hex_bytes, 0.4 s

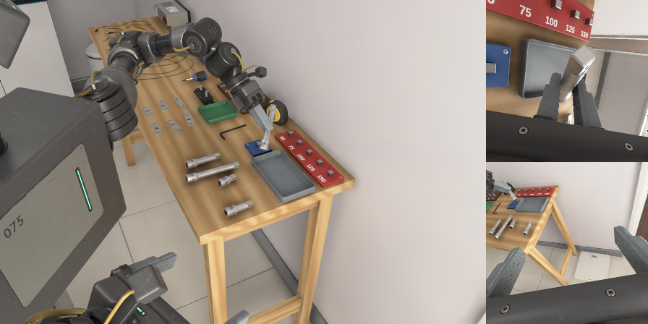R -51 435 282, 55 46 70, 77 6 -64, 110. L 64 616 890, 55 69 -47, 27 -68 -68, 16. Camera 1525, 0 64 77, 100 0 0

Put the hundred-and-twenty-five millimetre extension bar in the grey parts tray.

8008008008008008000007C78368C97FD75E46FFFB
